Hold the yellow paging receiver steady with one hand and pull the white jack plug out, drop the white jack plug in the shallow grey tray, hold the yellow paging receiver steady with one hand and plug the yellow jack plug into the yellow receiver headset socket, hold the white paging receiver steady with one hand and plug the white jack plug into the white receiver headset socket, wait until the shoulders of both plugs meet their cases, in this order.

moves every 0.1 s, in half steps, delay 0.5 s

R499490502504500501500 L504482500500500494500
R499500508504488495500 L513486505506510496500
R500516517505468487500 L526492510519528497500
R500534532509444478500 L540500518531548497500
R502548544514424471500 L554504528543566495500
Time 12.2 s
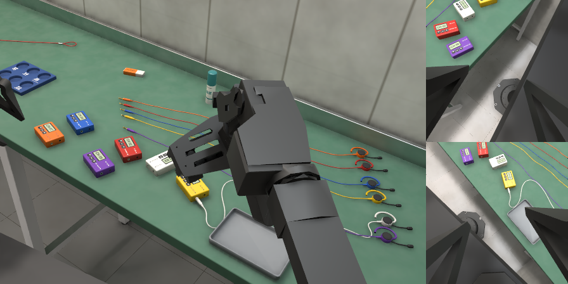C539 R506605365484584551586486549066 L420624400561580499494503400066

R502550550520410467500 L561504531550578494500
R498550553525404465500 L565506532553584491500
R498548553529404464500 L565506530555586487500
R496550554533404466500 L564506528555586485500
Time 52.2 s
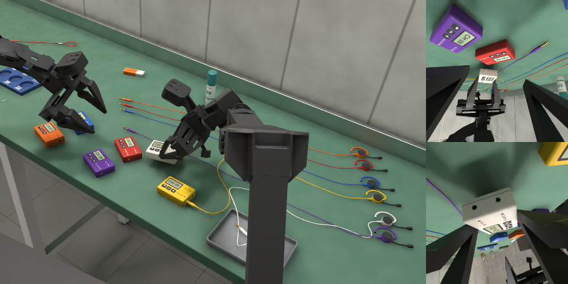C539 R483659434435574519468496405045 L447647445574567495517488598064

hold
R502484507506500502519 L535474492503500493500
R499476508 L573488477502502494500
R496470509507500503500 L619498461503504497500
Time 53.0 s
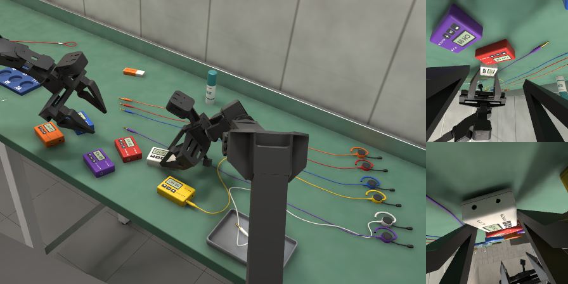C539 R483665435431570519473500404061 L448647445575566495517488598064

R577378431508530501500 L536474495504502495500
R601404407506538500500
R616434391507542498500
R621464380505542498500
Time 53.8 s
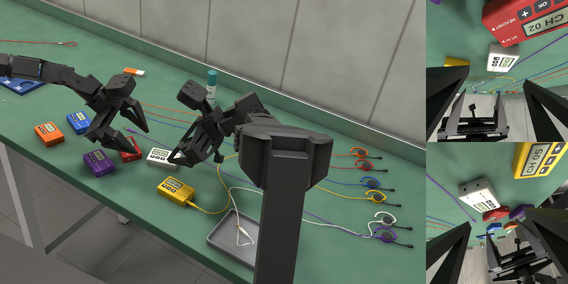C539 R492651424434570526462499407063 L472652435573568493520488597064

R594516393503538499500
R578514417503530499500
R560510440503522499500
R537502465503514499500
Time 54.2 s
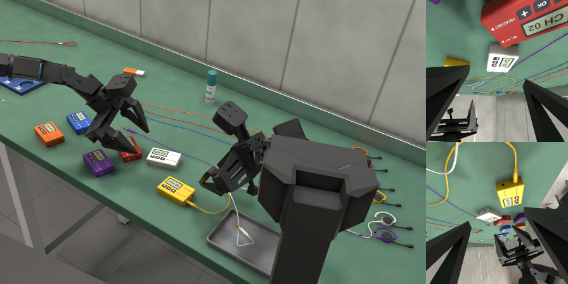C539 R510650404442571540443500418063 L472652435573568493521488597064

hold
R507490494
hold
R504488501505502498460 L513470501
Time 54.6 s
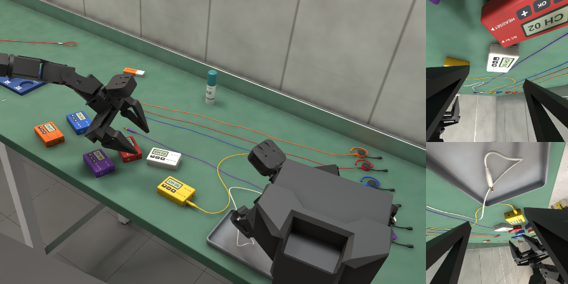C539 R525654386453572551427500432063 L472652435573568493521488597064

R503490503505502498460 L525480501
R501494503504500500468 L542492504
R494508504502500501500 L560510500500502494500
R484526507497500501500 L572522496
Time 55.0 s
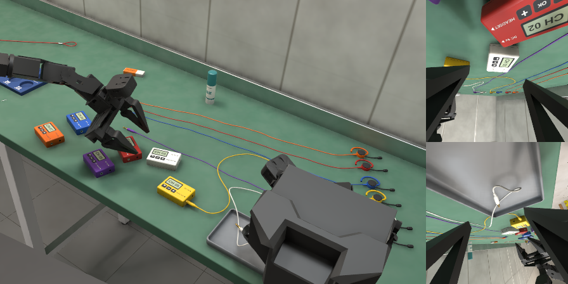C539 R530656381455572553423500436063 L472652435573568493521488597064

R475546514 L568518492500504494500
R468554520496498499500 L556506490
R473548519 L538488491
R483534517
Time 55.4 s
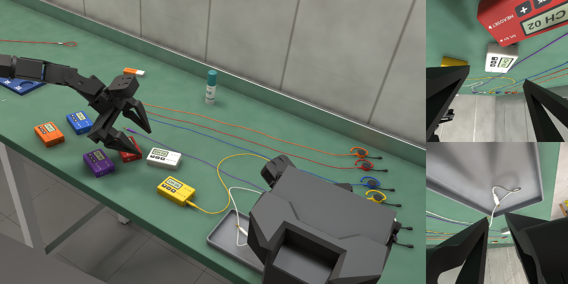C539 R530656381456572553423500436020 L474654436573568494520488597064

R489518511
hold
hold
R496508499
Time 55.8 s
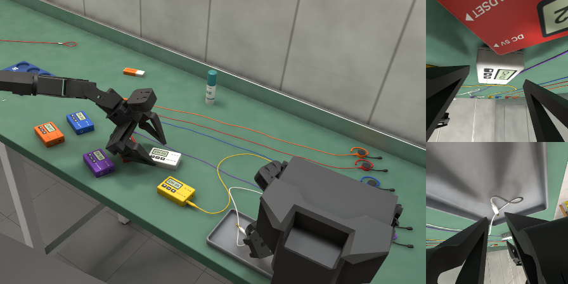C539 R527662382456573552423499436020 L483662436573568492521489597064

hold
hold
hold
hold
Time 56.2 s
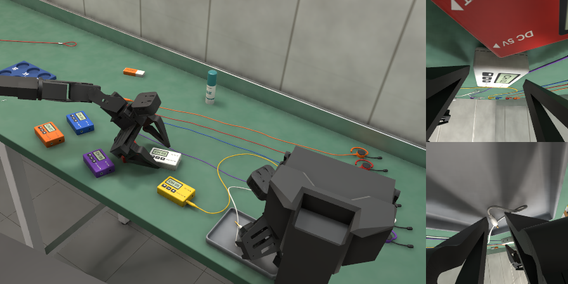C539 R525665384456573553423499436020 L484663436573568492521488597064

hold
R499502508501498498500 L510456491501500492460
R500498517 L509446488502500490460
R502496518503500499500 L507444488502500490460
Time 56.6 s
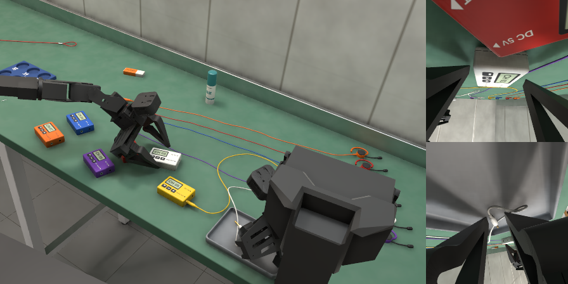C539 R525665385456572553423499437020 L484663436573568492521488597064

R500496515 L505452487501502492490
L498494482499504502490
L489534478498504510490
L487544478499504513500
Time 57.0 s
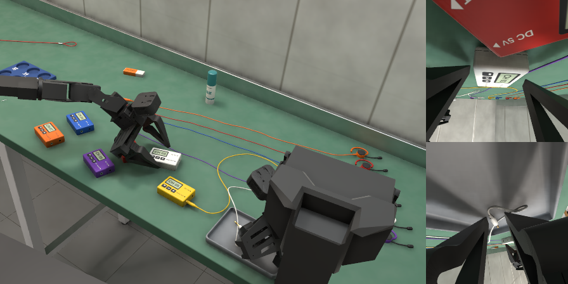C539 R525665385456572553423499437020 L484663436573568492521488597050

L487546478
hold
L487546478497506512500
hold
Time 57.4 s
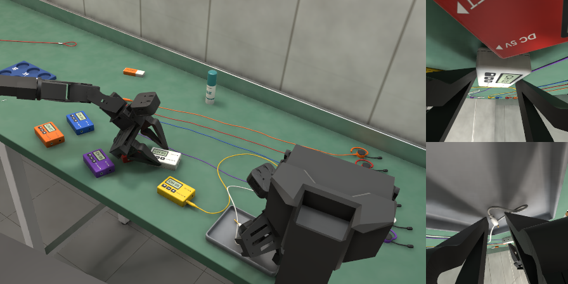C539 R525665386456572553423499437020 L484663436573568492521489597046

hold
R499498513
R500498517
hold
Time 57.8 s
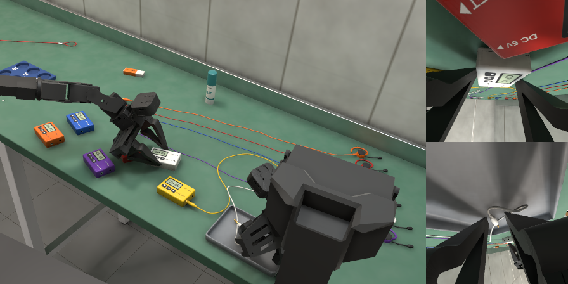C539 R525665386456572553422499437020 L484663436573568493520489597046

hold
hold
hold
R501484509504500500500
R501476509507500498500
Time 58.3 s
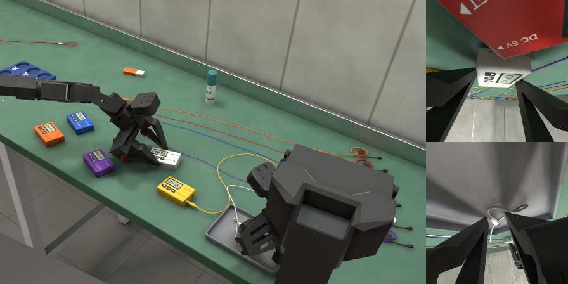C539 R525665387456572553422499437020 L484663436573568492521489597046

R498480516504500500500
R497488523502500501500
R495498517
R493506508500498500500
R495506502
hold
